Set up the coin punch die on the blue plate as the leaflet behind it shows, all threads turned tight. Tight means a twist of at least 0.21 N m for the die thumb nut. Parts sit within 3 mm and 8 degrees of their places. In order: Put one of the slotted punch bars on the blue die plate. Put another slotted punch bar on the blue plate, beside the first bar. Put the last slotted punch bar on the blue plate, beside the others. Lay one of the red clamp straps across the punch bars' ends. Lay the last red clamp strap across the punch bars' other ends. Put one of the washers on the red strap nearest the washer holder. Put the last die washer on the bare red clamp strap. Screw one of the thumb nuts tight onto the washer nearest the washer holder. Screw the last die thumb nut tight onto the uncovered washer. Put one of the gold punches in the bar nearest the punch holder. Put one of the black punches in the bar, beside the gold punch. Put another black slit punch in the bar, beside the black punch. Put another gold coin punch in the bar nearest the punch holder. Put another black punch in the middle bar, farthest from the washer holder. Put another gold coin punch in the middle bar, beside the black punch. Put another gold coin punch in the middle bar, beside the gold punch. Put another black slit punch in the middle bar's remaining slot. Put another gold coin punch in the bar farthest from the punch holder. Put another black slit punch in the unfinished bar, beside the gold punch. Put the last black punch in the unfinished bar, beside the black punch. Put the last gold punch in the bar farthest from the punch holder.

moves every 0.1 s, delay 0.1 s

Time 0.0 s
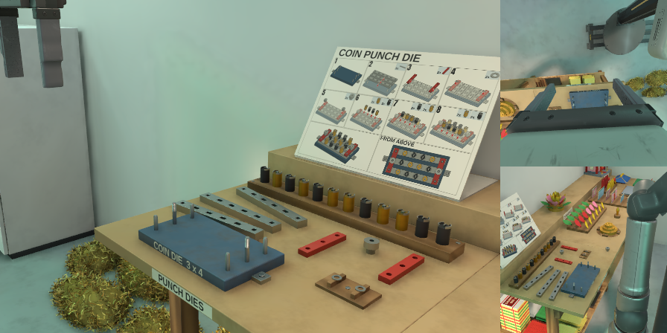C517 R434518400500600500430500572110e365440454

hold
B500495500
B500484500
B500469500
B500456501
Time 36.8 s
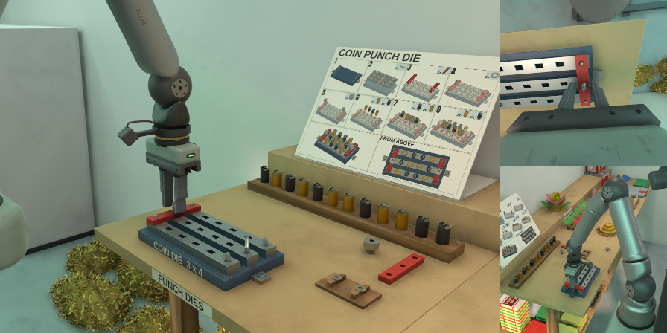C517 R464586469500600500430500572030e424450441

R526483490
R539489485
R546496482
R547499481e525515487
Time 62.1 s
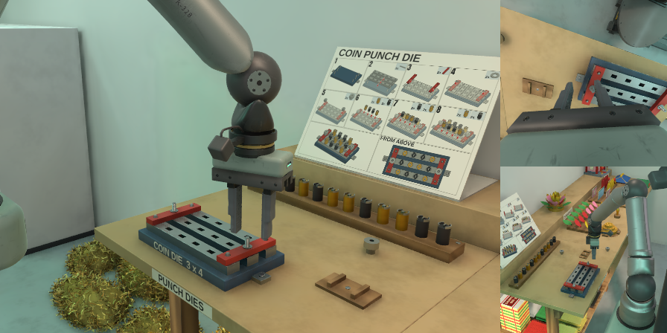C517 R503579421500600500407500538040e434459413

R531504459500490499500
R532505460500491499500
R531506460500491500500
R531507460499490500500
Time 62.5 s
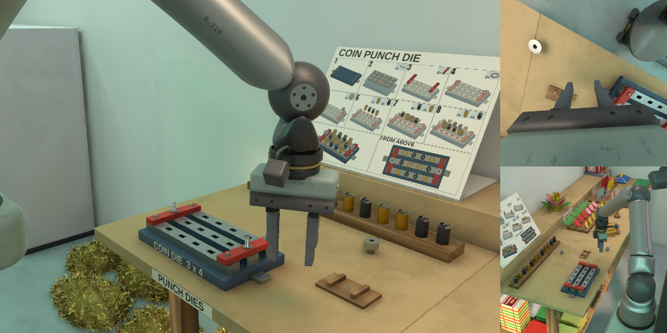C517 R517580403500600501403500524040e441469403

R531509461499490499500
R528510464500492499500
R524511469500493499500
R518512478500494499500
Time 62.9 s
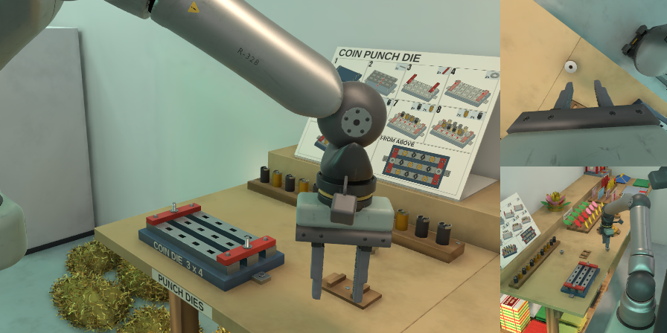C517 R530584387500600501401500510040e449483395

R511511487
R504506494499499500500
R501502499
hold
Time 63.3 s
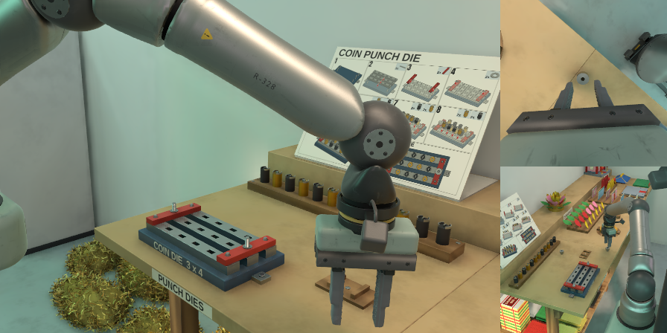C517 R534588382500600500400500506040e453491392

hold
R501507499
R501515498
R501519498
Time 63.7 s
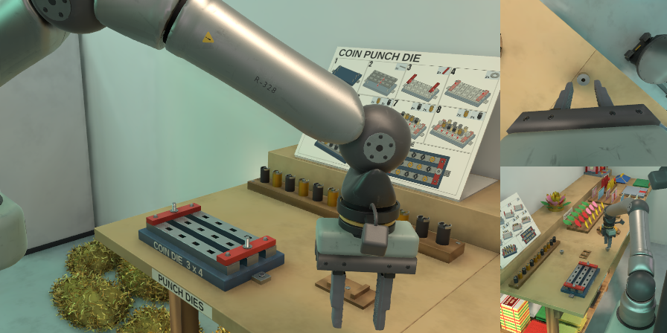C517 R534590382500600500400500506040e453491392

R500517499
R500513500
R500509500
R500504500
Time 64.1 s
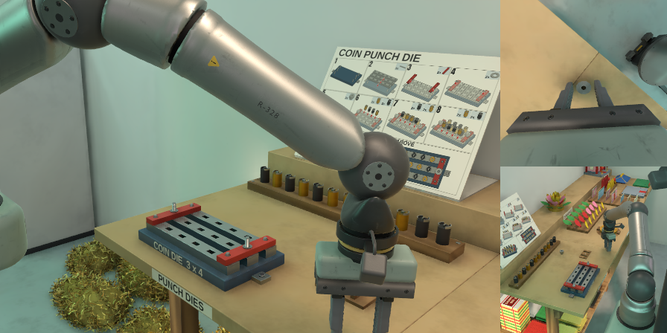C517 R534597381500600500400500506040e455496391

hold
hold
hold
R500500500500500500460
hold
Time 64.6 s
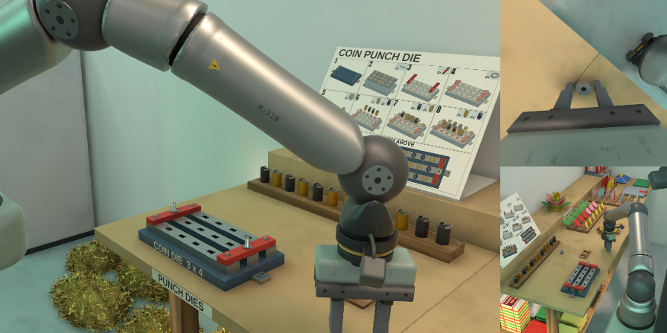C517 R534597381500600500400500506040e455496391

hold
hold
R500495501
R500486501500499500500
R496478507500493500500
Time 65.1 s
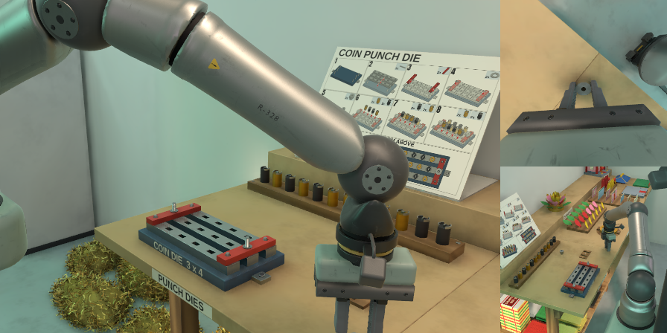C517 R534597381500600500400500506027e455496391

R488477518500482500500
R480479529500471500500e482471500
R475480538500463500500e479470500
R472482542500459500500
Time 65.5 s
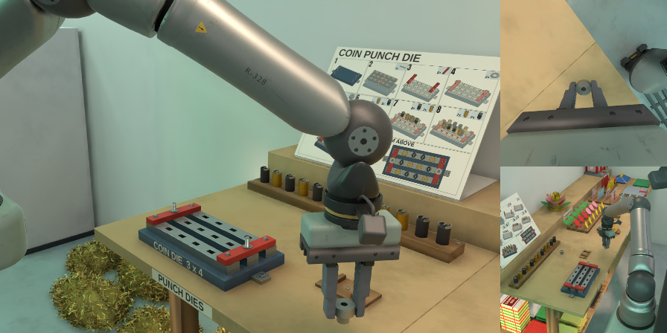C517 R529588389500600500402500480027e449486392

R471484544500457501500
R471486544501457501500
R470487545501456500500
R470488545500456500500
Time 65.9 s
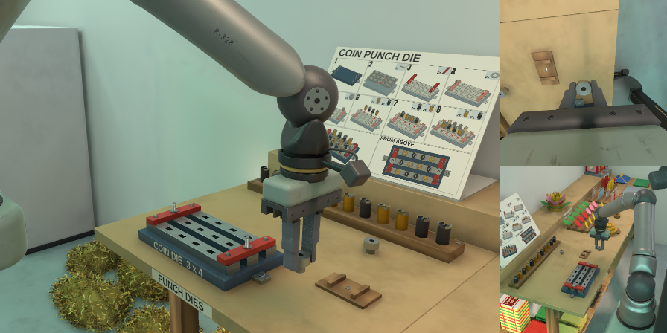C517 R516580407500600500434500425027e441474394

R471490544500457501500
R474494540500461501500
R478499533500467500500
R485505523501478500500
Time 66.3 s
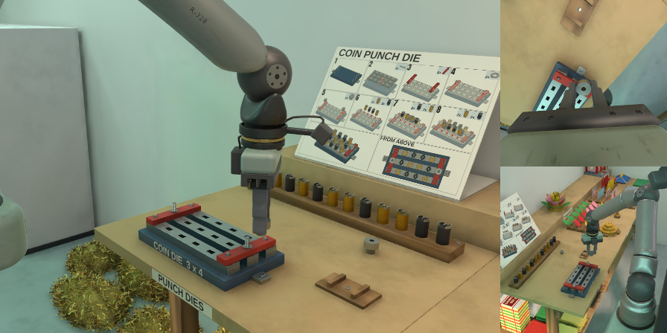C517 R505576424500600500486500401027e435467396

R493512510501490500500e505507496
R499512502
hold
R500501500
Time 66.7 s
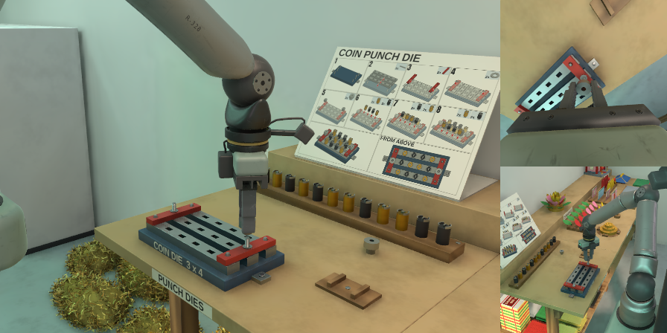C517 R499580432500600500514500401027e436468396

hold
R500500500
R500500500
R500502500
R500504500
R500505500
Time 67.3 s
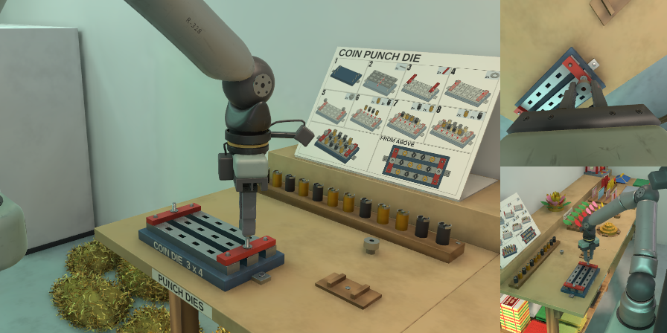C517 R499581432500600500513500401027e436468396

R500505500
R500505500
R500505500
R500505500
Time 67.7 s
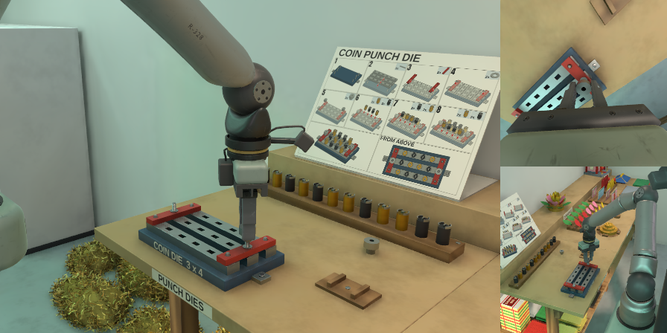C517 R499583432500600500513500401027e437469396

R500504500
hold
hold
R500501500500523500500
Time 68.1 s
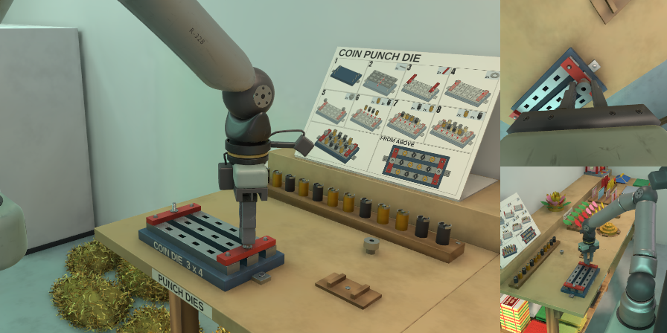C517 R499584432500600500513500401027e438470396

R500501500500546500500
R500501500500554501500
R500501500500554501500
R500501500500554500500
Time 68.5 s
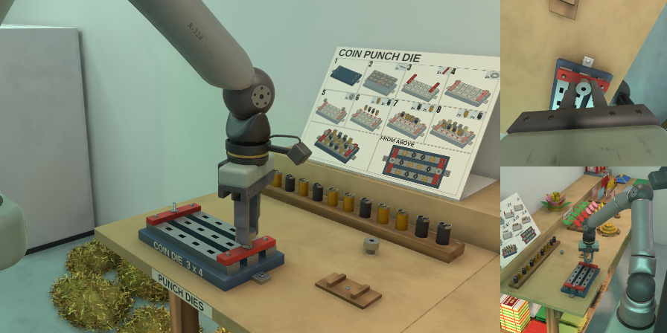C517 R499584432500600500450500413027e438466402

R500501500500554500500
R500501500500553500500
R500501500500553500500
R500501500500554500500e501496516
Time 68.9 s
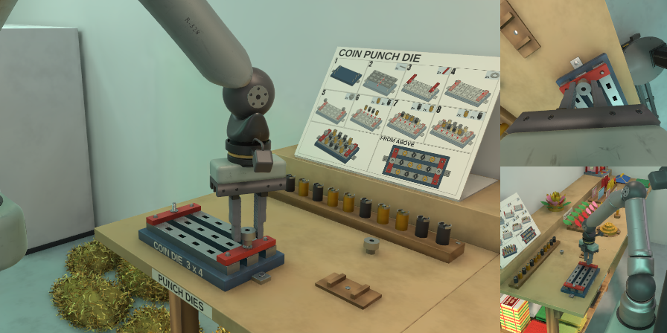C517 R499584432500600500403500476027e438463411

R500501500500554500500
R500501500500554500500
R500501500500554501500
R500501500500554501500
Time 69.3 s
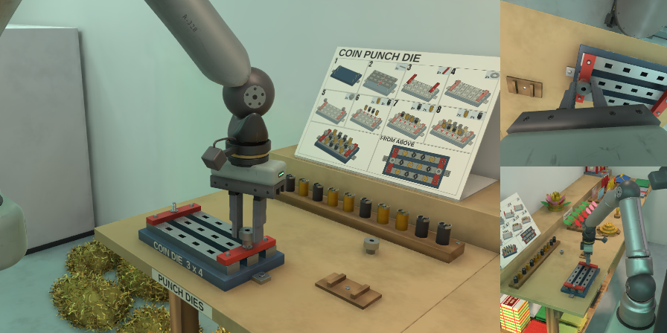C517 R499584432500600500417500555027e438461419

R500501500500553500500
R500501500500554500500
R500501500500554500500
R499501500500553500500
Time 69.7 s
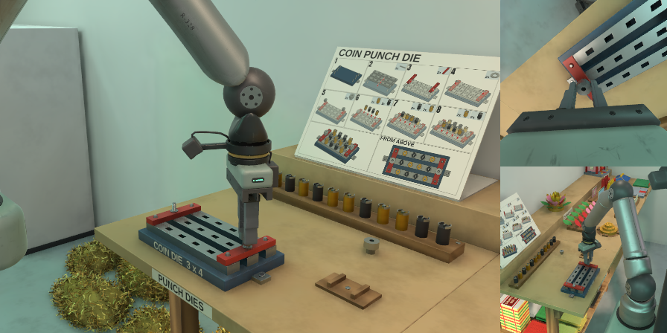C517 R499585432500600500484500599027e438460428

R499501500500553500500
R499501500500554500500
R500501500500554500500
R500501500501553500500e502502514
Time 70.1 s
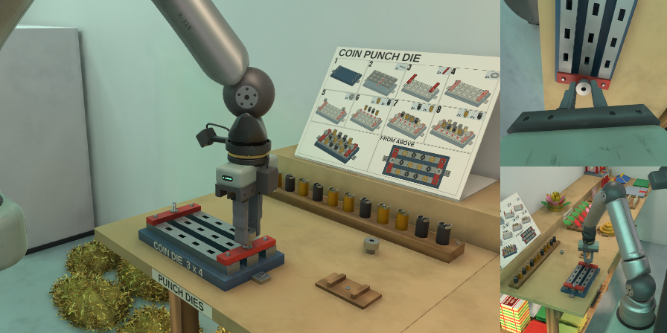C517 R499585432500600500553500585027e438460436

R500501500501554500500
R500501500500554500500
R500501500500554500500
R500501500500554500500
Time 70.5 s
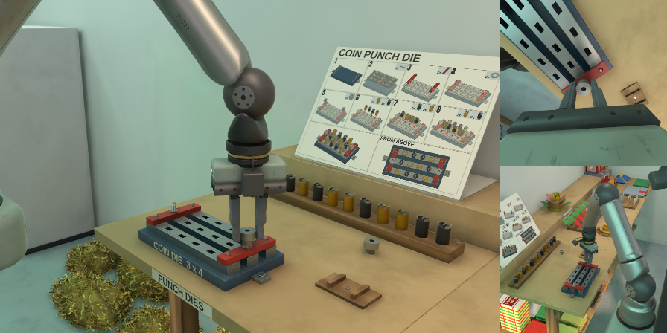C517 R499585432500600500600500510027e438460443

R500501500500554500500
R500501500500554500500e501505517
R500501500500553500500
R500501500500553500500
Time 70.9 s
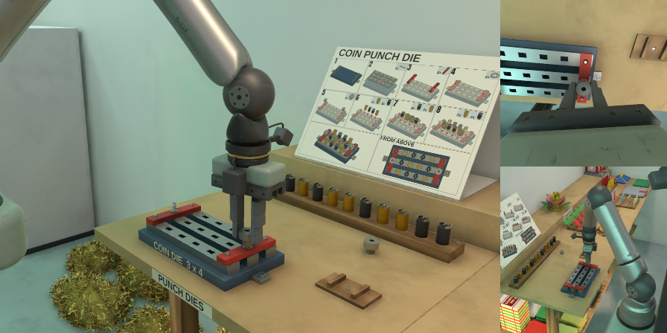C517 R499585432500600500581500441027e438462452

R500501500500554500500
R500501500500554500500
R500501500500550500500
R500501500500531500500
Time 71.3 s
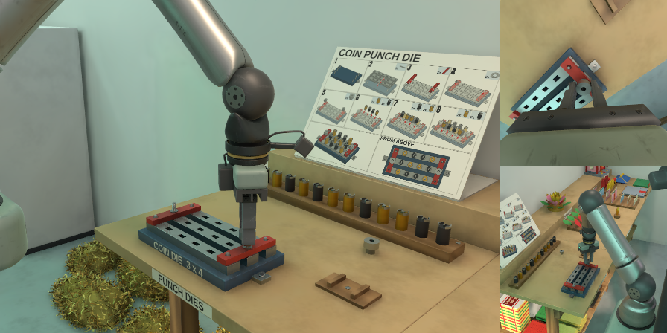C517 R499585432501600500503500400027e438465461

hold
R500501500500501500500
hold
R500501500500500500510
hold
